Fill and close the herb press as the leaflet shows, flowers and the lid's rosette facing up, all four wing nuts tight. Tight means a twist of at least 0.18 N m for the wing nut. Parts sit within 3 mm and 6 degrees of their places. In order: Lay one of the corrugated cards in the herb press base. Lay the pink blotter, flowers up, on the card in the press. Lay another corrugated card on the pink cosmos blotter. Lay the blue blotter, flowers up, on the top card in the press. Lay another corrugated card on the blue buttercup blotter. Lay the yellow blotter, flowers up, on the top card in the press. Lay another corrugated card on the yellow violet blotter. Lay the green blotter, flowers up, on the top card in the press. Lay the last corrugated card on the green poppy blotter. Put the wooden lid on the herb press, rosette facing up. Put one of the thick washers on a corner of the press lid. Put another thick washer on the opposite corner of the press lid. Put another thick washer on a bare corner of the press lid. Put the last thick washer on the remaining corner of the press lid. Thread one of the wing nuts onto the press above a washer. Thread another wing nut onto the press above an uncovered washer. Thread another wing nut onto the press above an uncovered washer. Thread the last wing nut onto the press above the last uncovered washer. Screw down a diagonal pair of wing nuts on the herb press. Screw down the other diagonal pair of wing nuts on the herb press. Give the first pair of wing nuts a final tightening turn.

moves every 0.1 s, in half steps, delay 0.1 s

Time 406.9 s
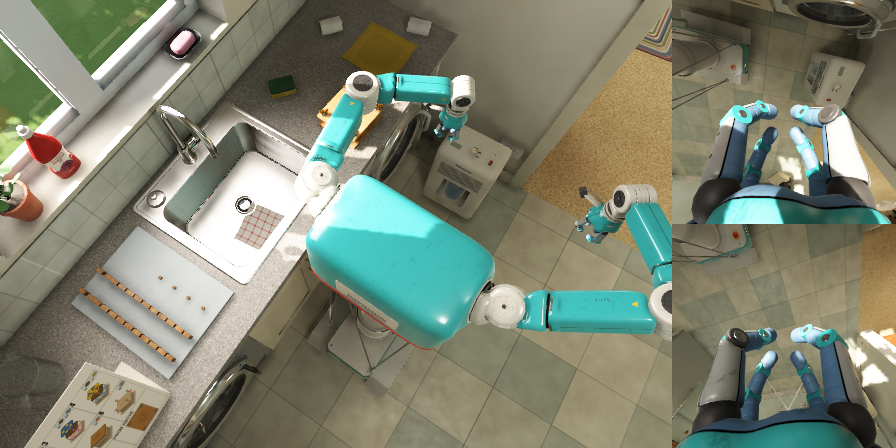C569 R669801364500600500600500492026t500480623i520500623m500520623r480500623e663728294 L583824456500600500452500588025t500519623i519500623m500481623r481500623e511767453

L531498477500452500500
L514498488500476498500
L503498495500492498500
hold
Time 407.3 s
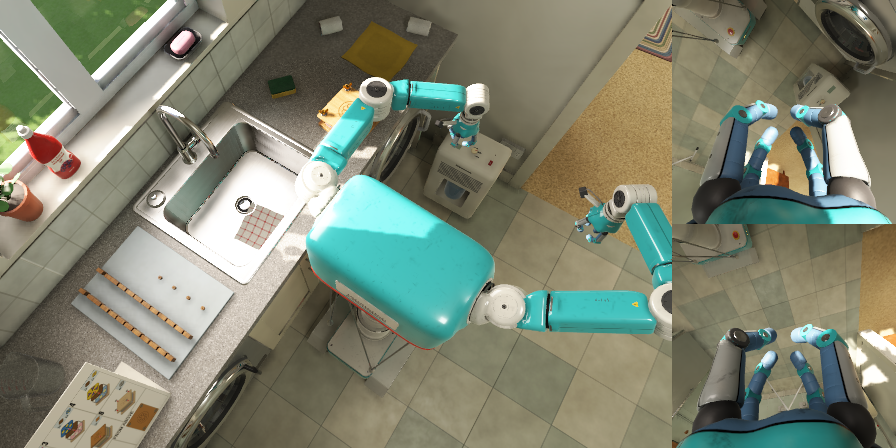C569 R669801364500600500600500492026t500480623i520500623m500520623r480500623e663728294 L591825450500600500422500563025t500519623i519500623m500481623r481500623e518767449

hold
B501500499
B508500494
B519500483
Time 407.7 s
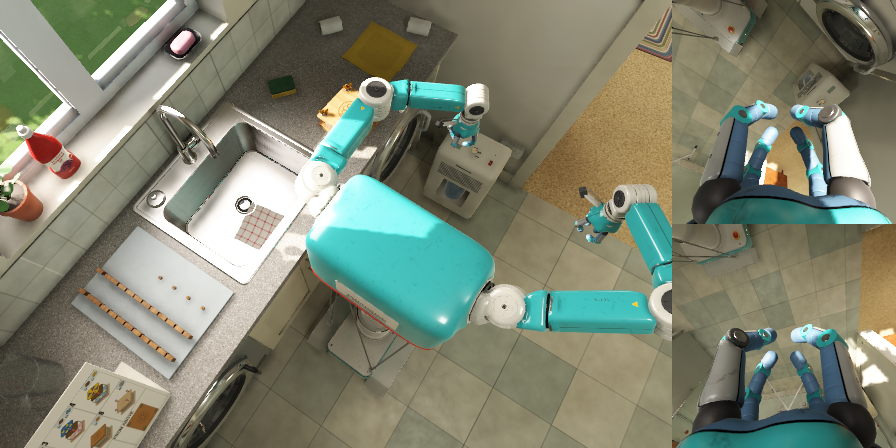C569 R669801364500600500600500492026t500480623i520500623m500520623r480500623e663728294 L591825450500600500422500562025t500519623i519500623m500481623r481500623e518767449

B532499471
R504502501 L507500503 B543498461
B553497454
B558496452
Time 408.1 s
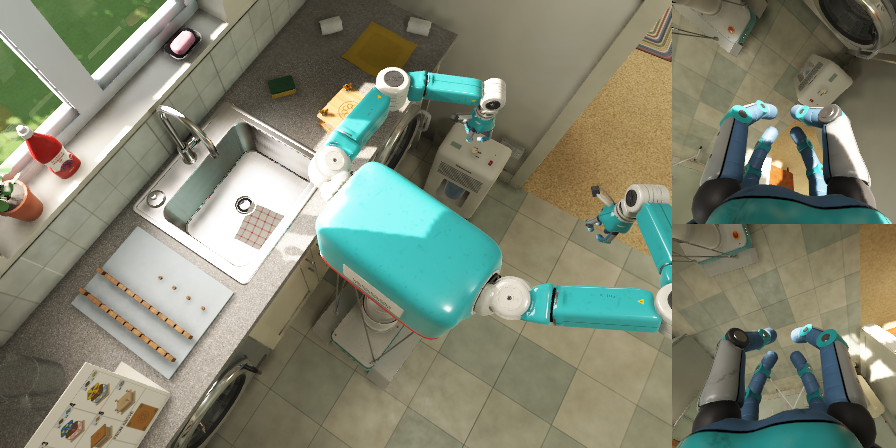C569 R678801363500600500599500484026t500480623i520500623m500520623r480500623e667728294 L607825456500600500427500568025t500519623i519500623m500481623r481500623e535767460

B562495453
R502498499 B562494457
B561493463
L499498498 B555492471
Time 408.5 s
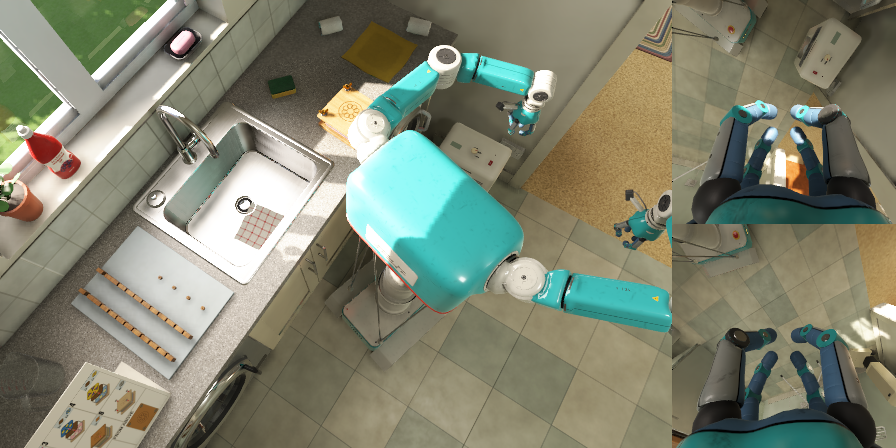C569 R696801358500600500594500467026t500480623i520500623m500520623r480500623e673728292 L644825462500600500440500580025t500519623i519500623m500481623r481500623e573767479

B546491482
R495496498 L492494498 B536490494
B524489505
R493494497 B512488515
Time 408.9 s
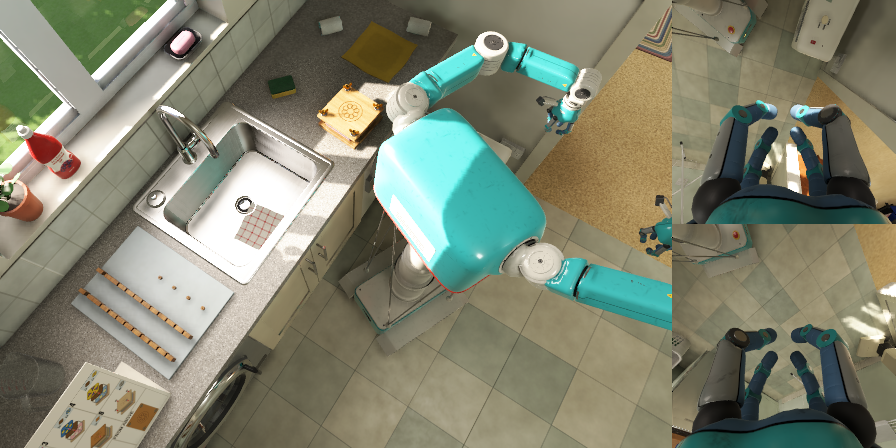C569 R710801354499600500589501455026t500480623i520500623m500520623r480500623e678728291 L671825463500600500451500587025t500519623i519500623m500481623r481500623e603767490

L495496499 B505488520
B504489514
B505490513
B505490520
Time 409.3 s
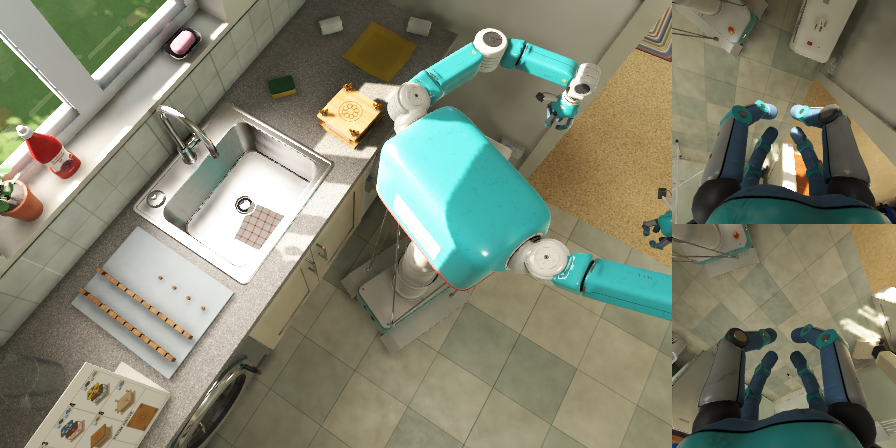C569 R712801359500600500591500458026t500480623i520500623m500520623r480500623e683728295 L670825467500600500448500586025t500519623i519500623m500481623r481500623e602767492

B506491527
R496496502 B507492531
B508493539
L500498500 B509494545
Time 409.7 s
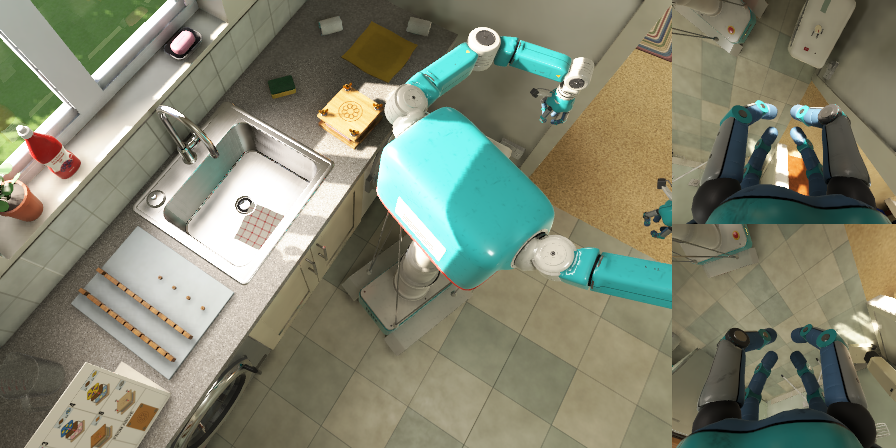C569 R715801367500600500593500462026t500480623i520500623m500520623r480500623e690728303 L667825472500600500444500583025t500519623i519500623m500481623r481500623e596767493

B509495550
L499498503 B509496557
R499498503 B510498560
B511500563
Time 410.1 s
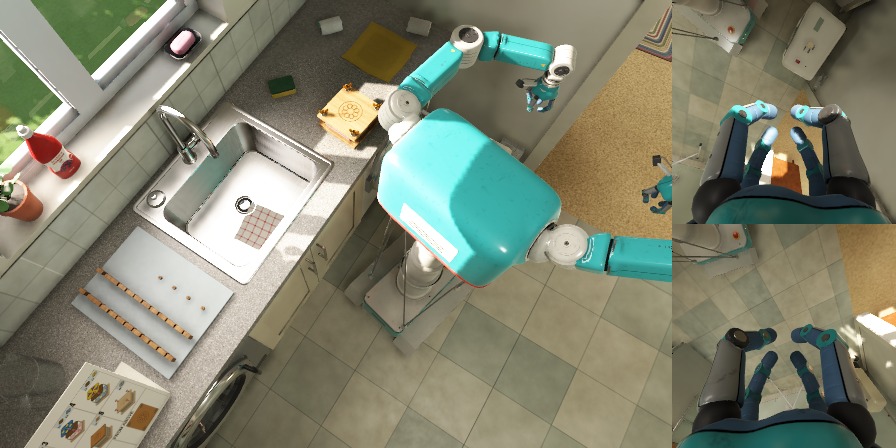C569 R718801388500600500597500476026t500480623i520500623m500520623r480500623e702728320 L655825486500600500432500574025t500519623i519500623m500481623r481500623e583767496

B511502568
L498500502 B511503572
B511506573
B511508572
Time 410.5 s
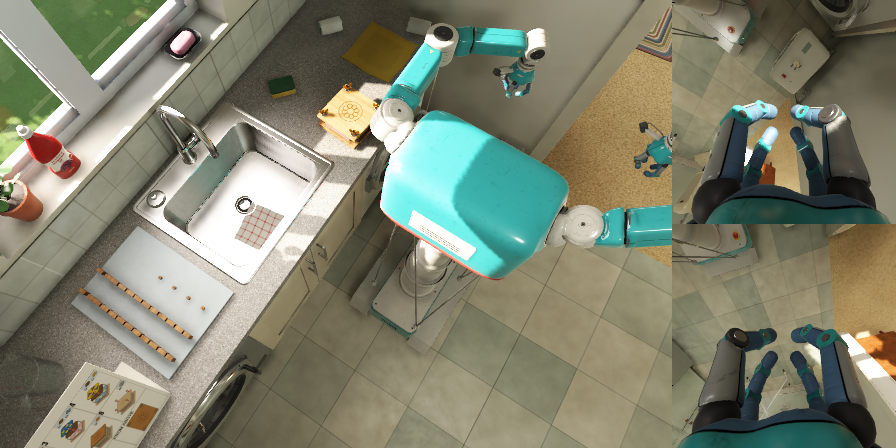C569 R718801418500600500600500496026t500480623i520500623m500520623r480500623e716728348 L637825501500600500419500559025t500519623i519500623m500481623r481500623e564767497

B511511569
B512514569
B512517566
R498498502 B512519561
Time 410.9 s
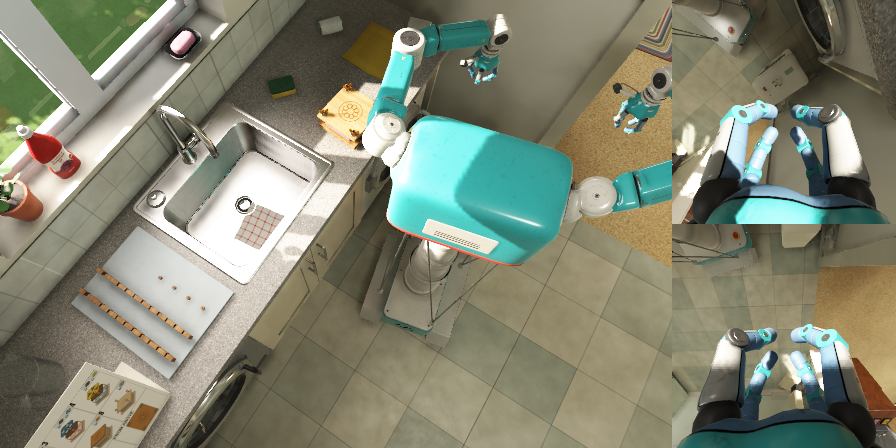C569 R709801455500600500598500522026t500480623i520500623m500520623r480500623e725728387 L609825515500600500407500536025t500519623i519500623m500481623r481500623e540767493

L500496498 B512522561
B514525561
B515528562
B516530564
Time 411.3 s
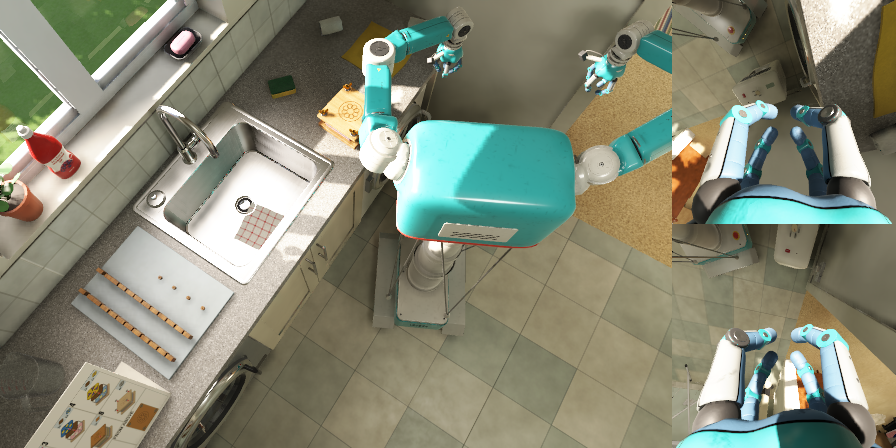C569 R692801488500600500589500545026t500480623i520500623m500520623r480500623e724728426 L581824521500600500401500512025t500519623i519500623m500481623r481500623e519767483

B516532565
B516535562
B515537560
R498498499 B515540559
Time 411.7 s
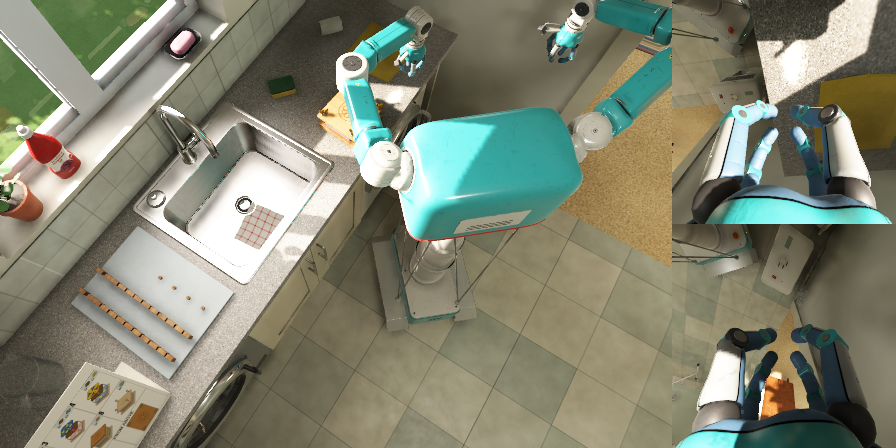C569 R666801519500600500575500566026t500480623i520500623m500520623r480500623e713728466 L550825522500600500401500487025t500519623i519500623m500481623r481500623e500767469

B515542558
B514544555
B512547553
B512549549
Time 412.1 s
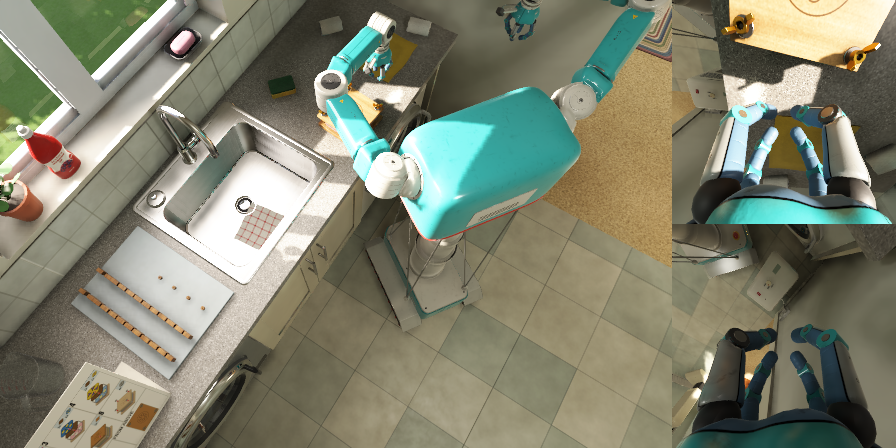C569 R636801541500600499557500582026t500480623i520500623m500520623r480500623e693728501 L522825517500600500407500464025t500519623i519500623m500481623r481500623e486767454

B511552544
B510554541
B509556539
B508558534
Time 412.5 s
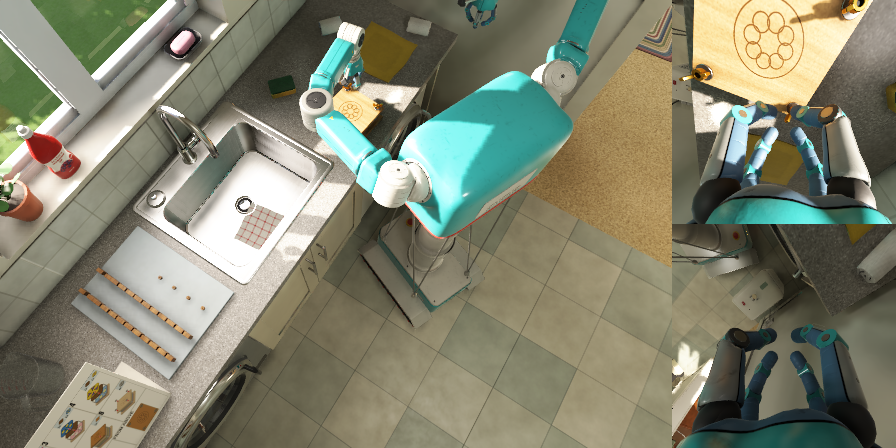C569 R606801554500600500540500592026t500480623i520500623m500520623r480500623e670728527 L499825508500600500416500446025t500519623i519500623m500481623r481500623e477767439

B507560529
B506562524
B505564519
B504566514
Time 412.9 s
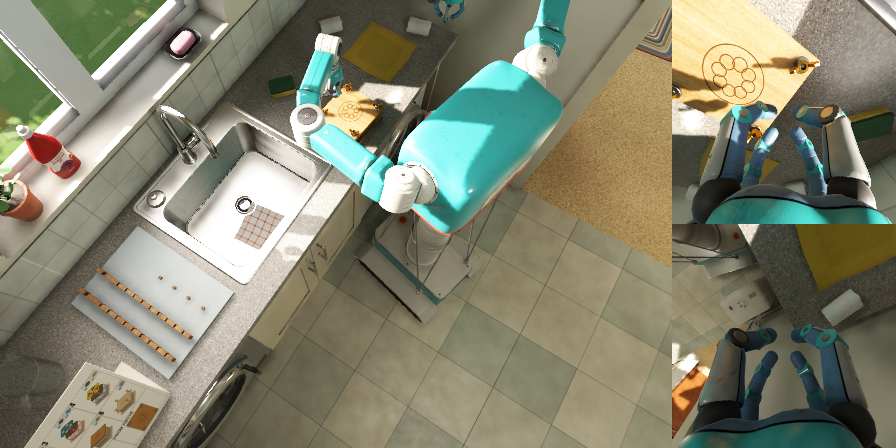C569 R581801560500600500525500597026t500480623i520500623m500520623r480500623e649728544 L483825498500600500425500433025t500519623i519500623m500481623r481500623e472767426

B502567509
R503496497 B501568504
R505496497 B500570497
B499571492
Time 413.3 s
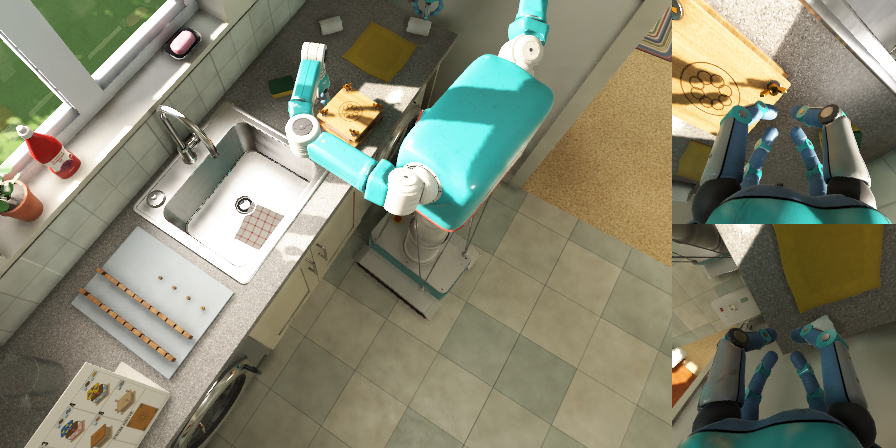C569 R566801563500600500515500599026t500480623i520500623m500520623r480500623e635728552 L474825492500600500432500427025t500519623i519500623m500481623r481500623e470767419

B497571487
hold
hold
hold
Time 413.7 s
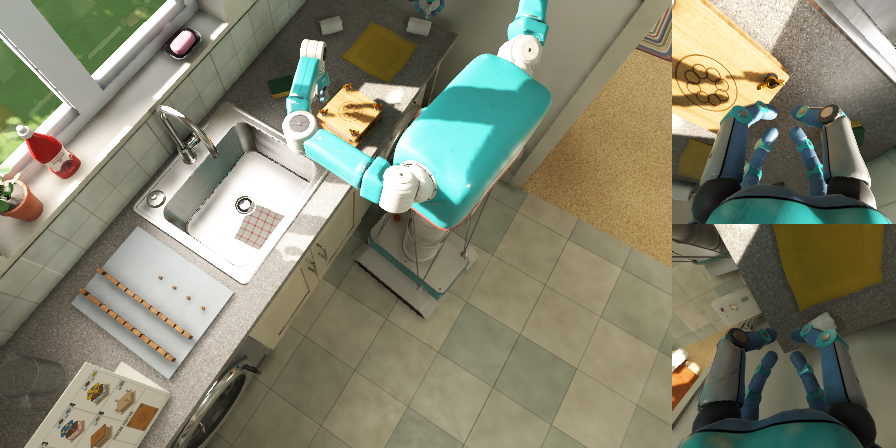C569 R571801564501600500520500598026t500480623i520500623m500520623r480500623e640728550 L476825497501600500429501430025t500519623i519500623m500481623r481500623e469767424

hold
hold
hold
hold
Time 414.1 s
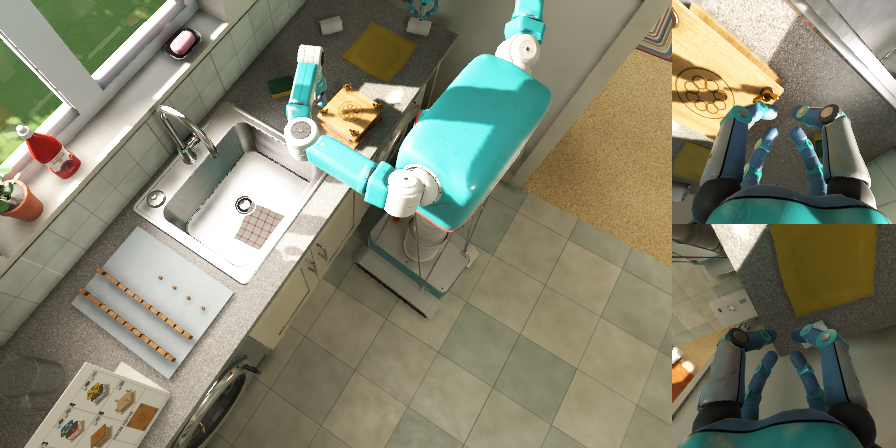C569 R561801562500600500513500599026t500480623i520500623m500520623r480500623e631728554 L471825489500600500434500425025t500519623i519500623m500481623r481500623e469767416

hold
hold
hold
R486502487500480500500 L495500497 B501500497
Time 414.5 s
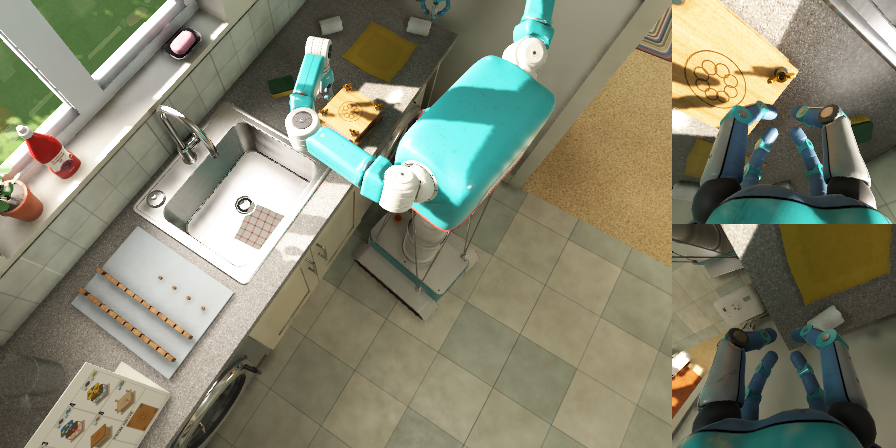C569 R573801563500600500520500598026t500480623i520500623m500520623r480500623e640728549 L477824496500600500429500430025t500519623i519500623m500481623r481500623e469767424

R485508475500458498500 L500500502
R494514462500434500500 L516496512
R466516443500408500500 L506494492500496500500
R443512425502394499500e440496509 L494492473502494499500
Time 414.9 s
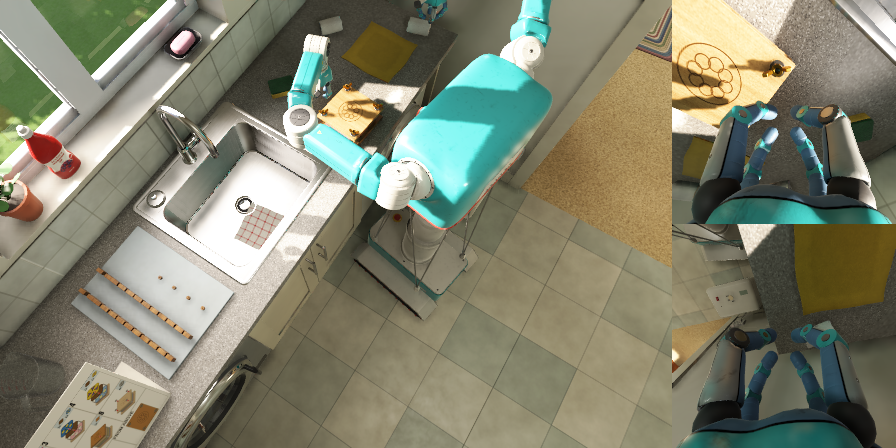C569 R570803559500600499492501600026t500480623i520500623m500520623r480500623e639729550 L477825499500600500428500430025t500519623i519500623m500481623r480500623e468767426

R444516427500390500500e437496506 L494496479500494500500
R455520436500390500500e443502506 L502498491500496500500
R461522436500390500500e443508506 L504496491500494500500
R456518427500388500500e438508503 L501494483500494500500
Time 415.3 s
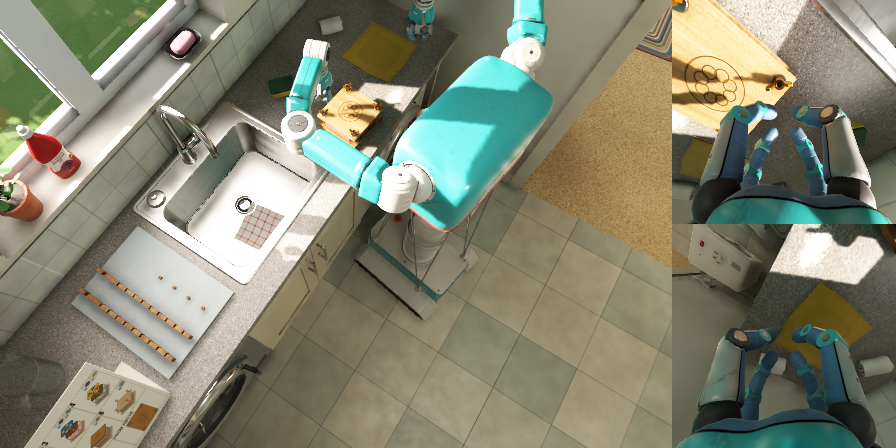C569 R558807544501600500422501563026t500480623i520500623m500520623r480500623e626728551 L477824494500600500431500427025t500519623i519500623m500481623r480500623e467767422

R456518427500390500500e435512500 L503496480500494500500
R456518432500390500500e430514497 L503496482500492500500
R456518433500392500500e430516495 L502498485500492500500
R456518432500390500500e429518491 L501502483500494500500
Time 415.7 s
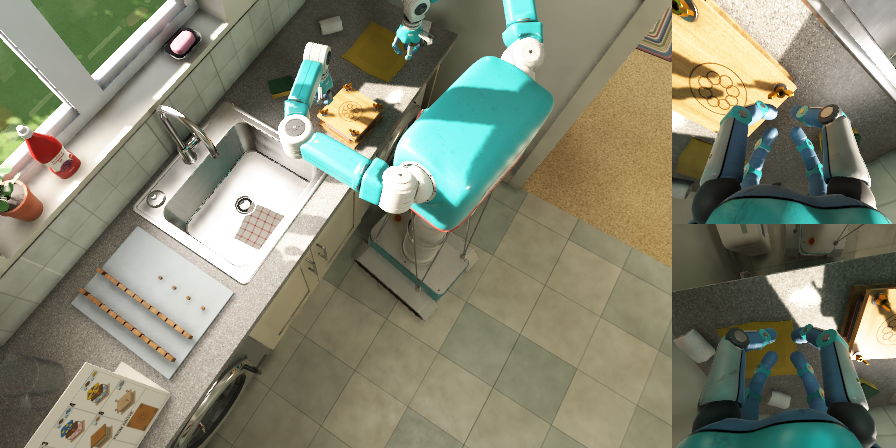C569 R549812528501600500401501484026t500480623i520500623m500520623r480500623e612731551 L477824490500600500435500424025t500519623i519500623m500481623r480500623e465767419

R455518430500388500500e428520487 L499504484500494500500
R455518430500388500500e426522482 L501506487500494500500
R456520432500390500500e427524479 L502508493
R456520432500390500500e428526475 L503510495
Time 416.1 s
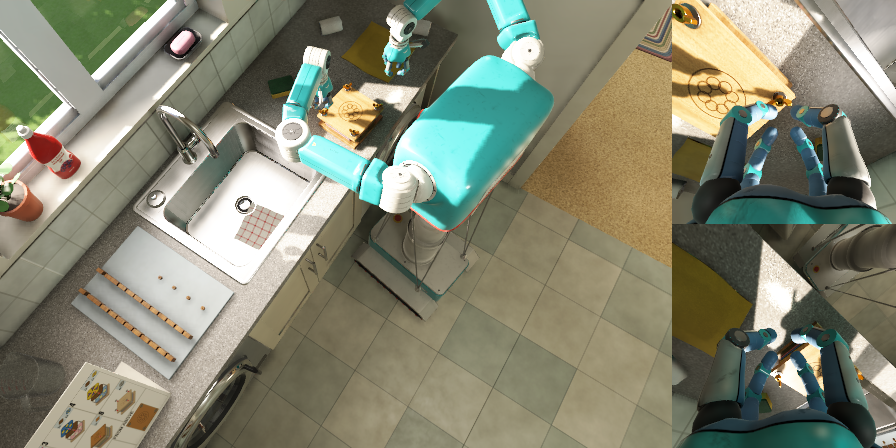C569 R538816513501600500446500416026t500480623i520500623m500520623r480500623e595735548 L477825487500600500439500421025t500519623i519500623m500481623r480500623e463768416

R456518432501390502500e431524470 L501508498
R458520433500392500500 L501506498
R460520439500400500500 L502504499
R473532458500432500500 L500504500
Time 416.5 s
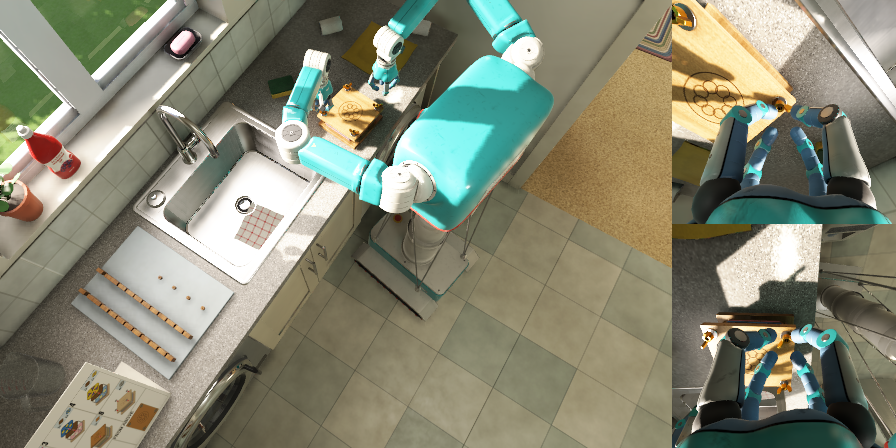C569 R528821499501600500525500403026t500480623i520500623m500520623r480500623e580741542 L477828487500600500439500420025t500519623i519500623m500481623r480500623e463769415

R487540477501464502500
R498526492501486502500 L502498499
L504498499
R502498499
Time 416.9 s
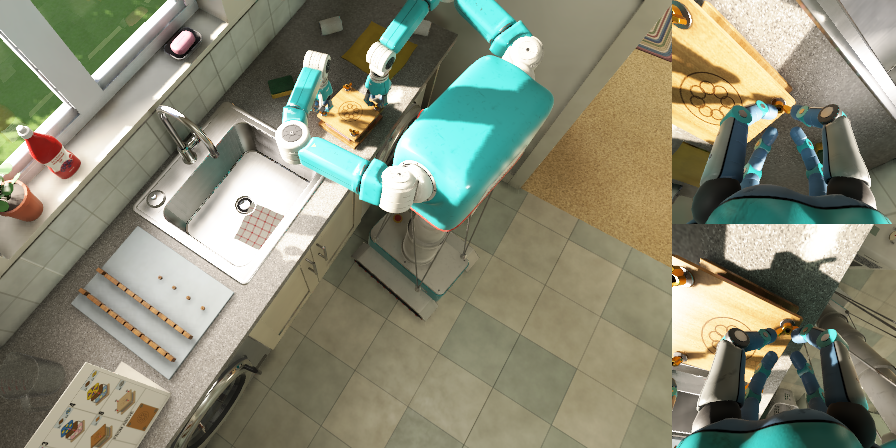C569 R524828493500600500556500417026t500480623i520500623m500520623r480500623e573747538 L477829487500600500439500420025t500519623i519500623m500481623r480500623e463769416

hold
hold
hold
hold
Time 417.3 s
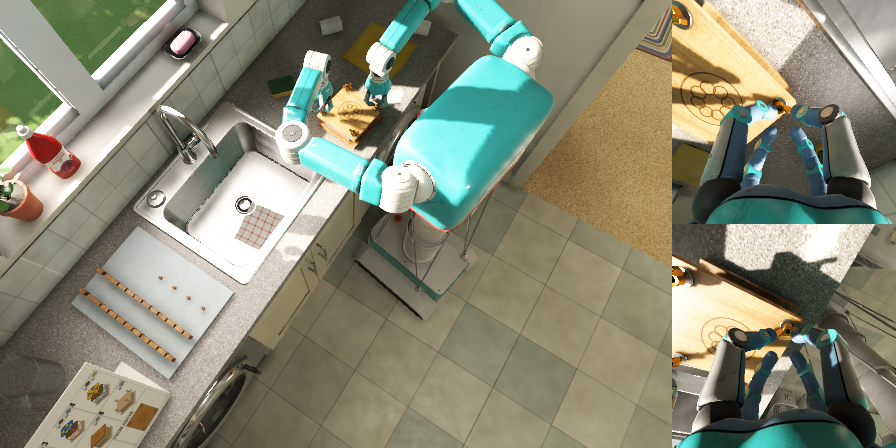C569 R524829493500600500556500417026t500480623i520500623m500520623r480500623e573747538 L477829487500600500439500421025t500519623i519500623m500481623r480500623e463769416

hold
hold
L501496498
hold
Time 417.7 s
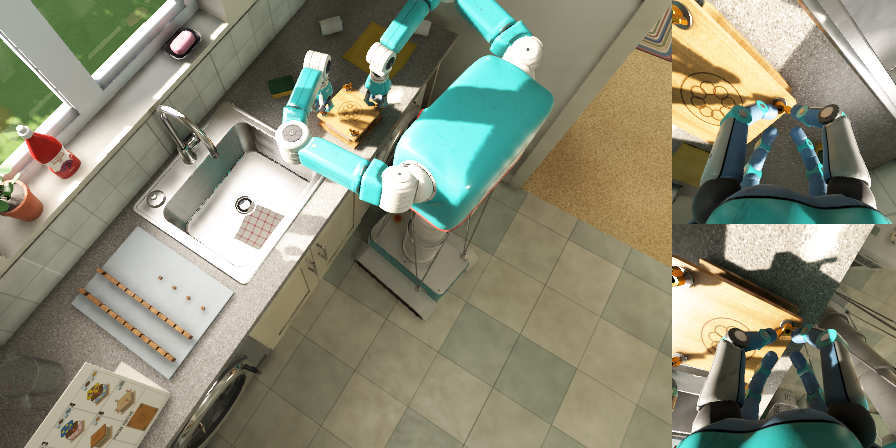C569 R524829493500600500556500417026t500480623i520500623m500520623r480500623e573747538 L477829487500600500439500421025t500519623i519500623m500481623r480500623e463769416

hold
hold
hold
hold
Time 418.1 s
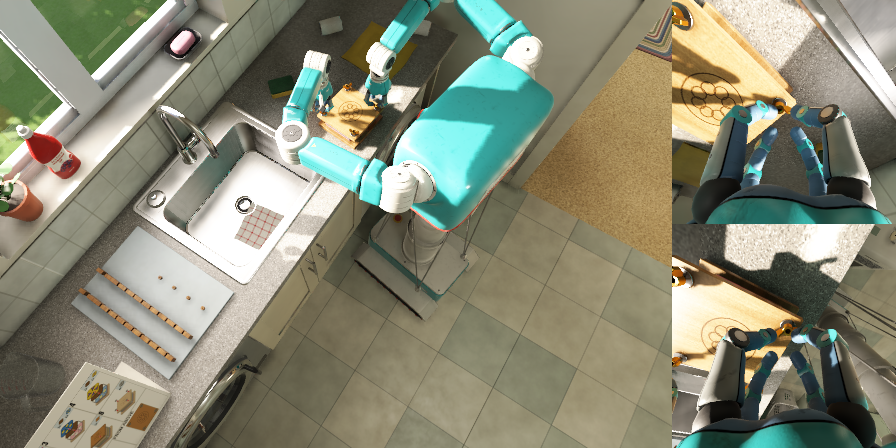C569 R524829493500600500556500417026t500480623i520500623m500520623r480500623e573747538 L477829487500600500439500421025t500519623i519500623m500481623r480500623e463769415

hold
hold
hold
R506502500t500501500i498500500m500499500r501500500 L508500498t500499500i498500499m500502499r503500499
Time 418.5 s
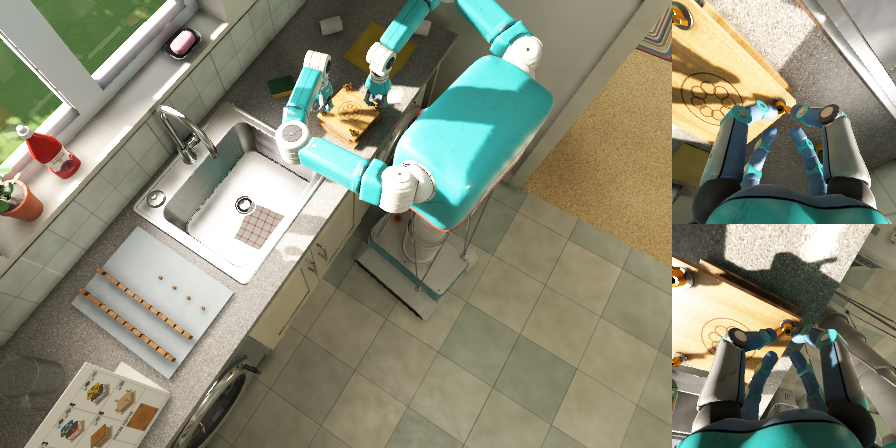C569 R524828493500600500556500417026t500480623i520500623m500520623r480500623e574747538 L477829487500600500439500421025t500519623i519500623m500481623r480500623e463769416

R511506501500498500500t500506498i491500497m500492497r508500497 L514504498500498500500t500495498i492500497m500508497r509500496
R509508502500484500500t500502499i497500499m500497499r503500499 L512508499500492500500t500499500i497500499m500503499r504500499
R504508501500472500500t500507497i490500496m500490496r510500496 L504508499500486500500t500495498i492500497m500508497r508500497
R502512499500478500500t500500501i500500501m500500501r500500501 L502512499500490500500t500503502i503500502m500497502r496500502
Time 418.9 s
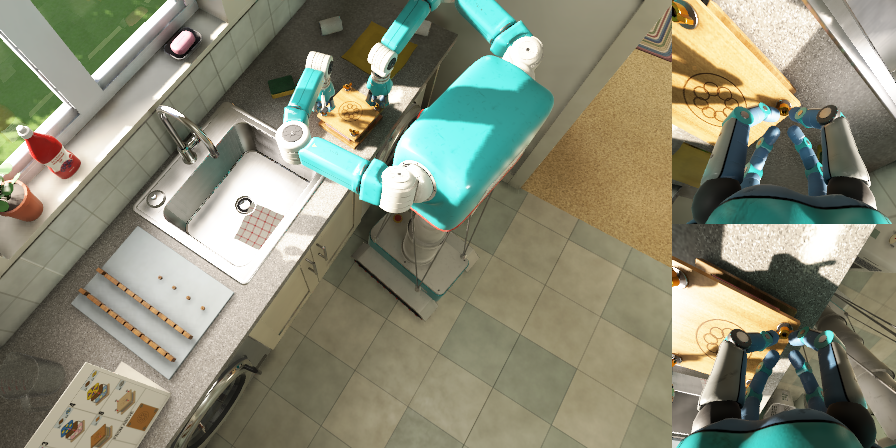C569 R526830493500600500560500420018t500483622i515500622m500515621r485500621e574748539 L478830487500600500441500419018t500516622i515500621m500485621r486500621e463770416

R499518498t500504499i494500498m500495498r505500498e495506497 L502516499t500498500i498500500m500502500r502500500
R501520498t500497502i506500503m500505503r495500503 L501520498t500502501i505500502m500495502r495500502
R501520498i505500502r495500502 L499522498
R501522498 L499522498
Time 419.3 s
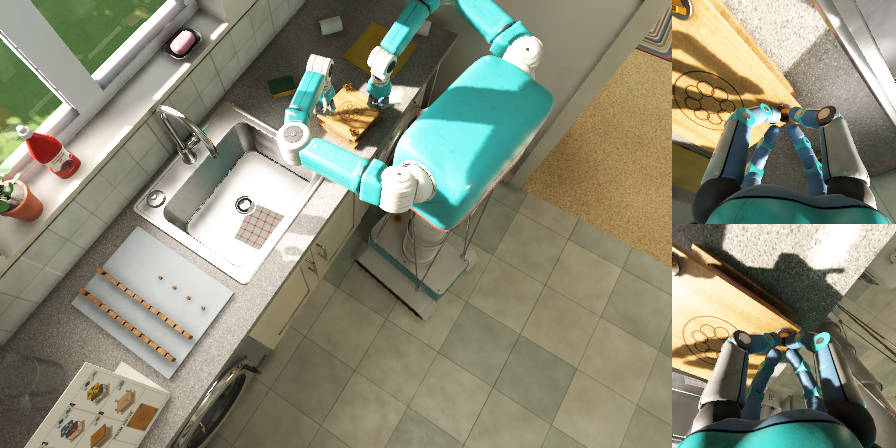C569 R526834493500600500567500426013t500486622i512500621m500513621r488500621e573750539 L479834487500600500445500416017t500516622i514500622m500485622r486500622e464772416

R500520500 L502520499i502500501
R502516499 L502514499
R502510499t500499500 L502508499
Rm500501500 L502504499
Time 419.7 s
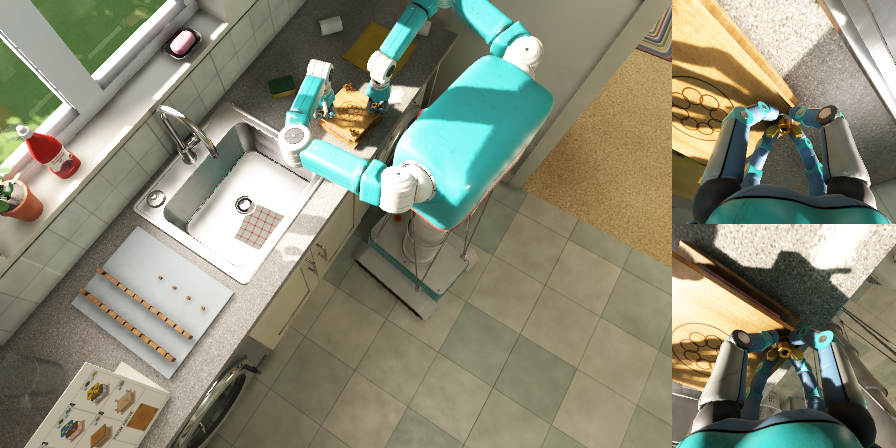C569 R526839493500600500567500426020t500483623i517500623m500517623r483500623e572753539 L478839487500600500445500417022t500517623i518500623m500482623r483500623e464775416

hold
Ri501500500
R502504499i501500501m500502501
R502502499 L501500498i501500501
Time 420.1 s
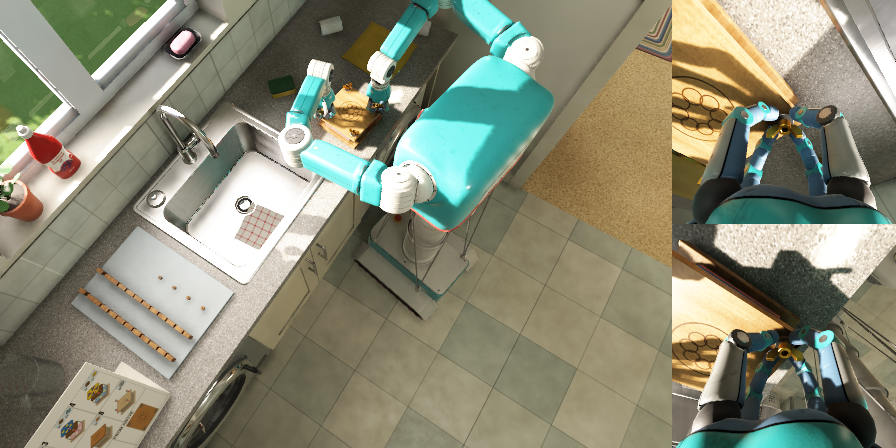C569 R526839493500600500567500426021t500483623i517500623m500517623r483500623e572753539 L479839487500600500445500417022t500517623i517500623m500482623r482500623e464775416

R504486499i502500501r499500501 L499486498
R504472499500506500500 L500472500498508501500r499500501
R504474499500538500500i501500500 L502474499500548500500
R504488499500570500500m500499500r501500500 L504488499500592500500r500500501
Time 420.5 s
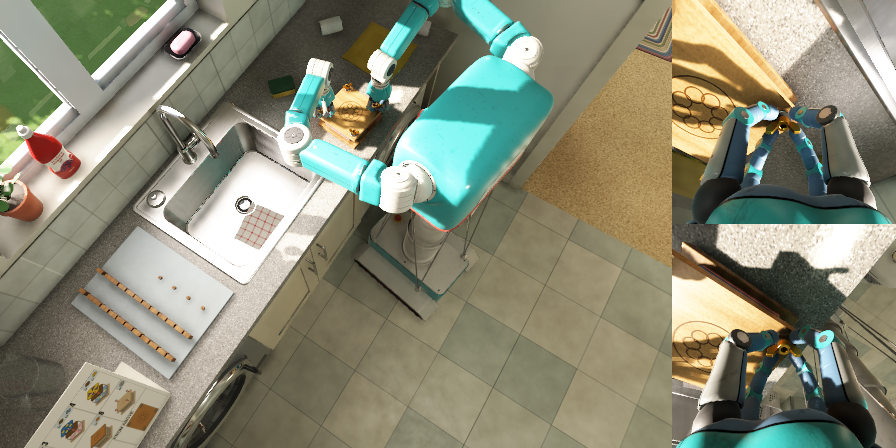C569 R526836493500600500566500425022t500482623i518500623m500518623r482500623e573752539 L478836487500600500443500418022t500517623i518500623m500482623r482500623e464773416

R501496498500584500500i499500500m500499500e496490495 L501496498501612502500r501500500
R499498498500588500500 L500496500501618502500
R499498498500590500500 L499496498498618501500t500500501
R502498499500590500500 L501496498498618501500m500501501
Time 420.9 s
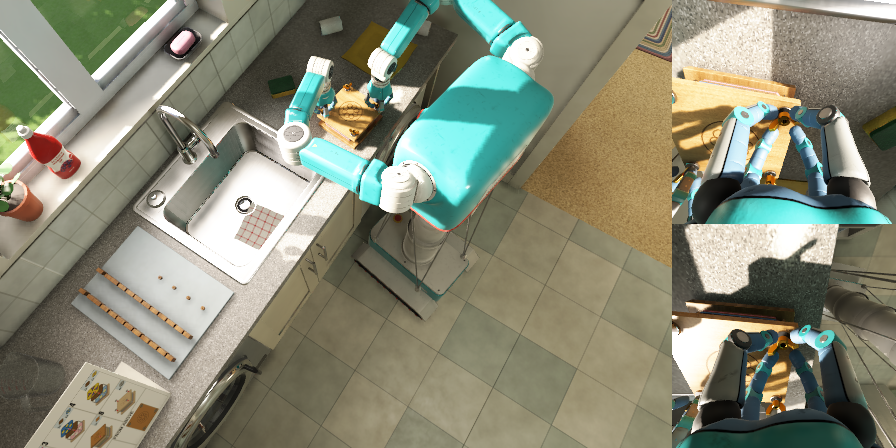C569 R526835493500600500513500401022t500482623i519500624m500518623r482500623e573750538 L478835487500600500402500480022t500517623i518500623m500482623r482500624e464772416

R502498499500590500500i498500499 L502498499500620500500
R502498499501590502500e499492498 L502498499500620500500
R502498499501588502500r500500499 L501498498501618502500
R502496499500588500500 L502498499501618502500
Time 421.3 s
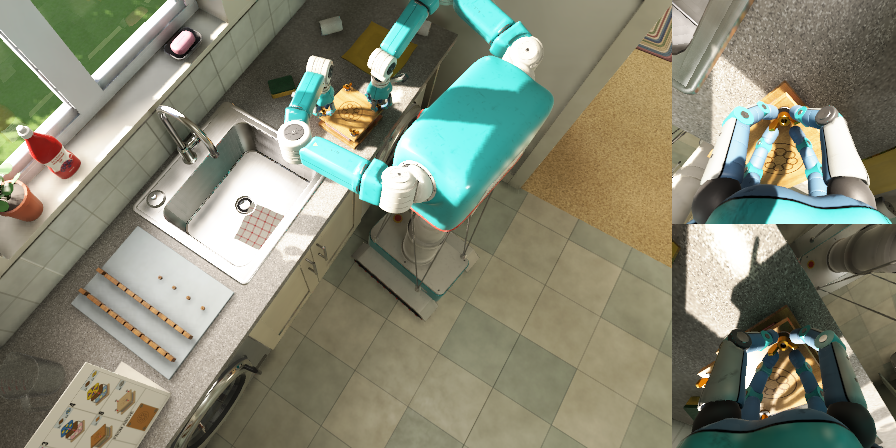C569 R526835493500600500449500414022t500482623i518500623m500517623r482500624e573749538 L478835487500600499423501564023t500518624i518500623m500482624r482500624e464771417

R502498499498590501500 L502498499500618500500t500500499m500501499
R502498499500588500500e499492498 L502498499500618500500
R502496499500588500500r501500500 L502496499500618500500
R501496498500588500500 L501496498501618502500
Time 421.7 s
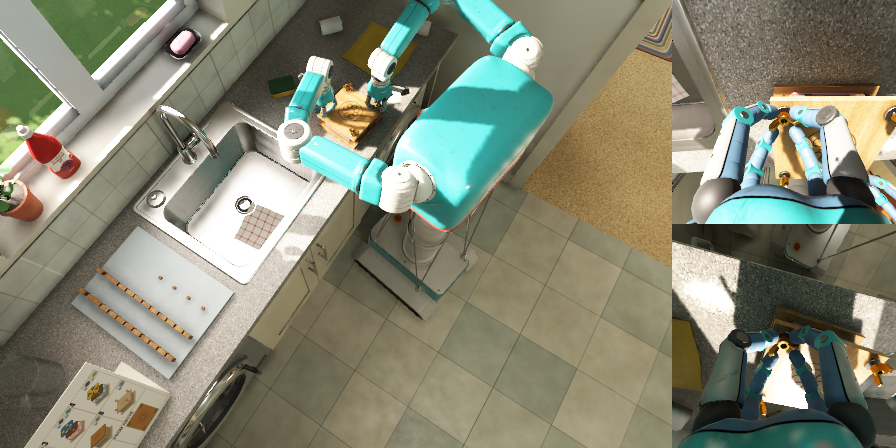C569 R526835493501600500407501464022t500482623i518500623m500517623r482500623e573748538 L478835487500600500500500600023t500518623i518500623m500482624r482500624e464770417

R502496499501590502500 L502496499501618502500
R502498499501588502500e499492498 L502496499500618500500m500501499
R502498499500590500500 L502498499498620501500
R503496497498590501500r501500500 L501498498498618501500m500502499
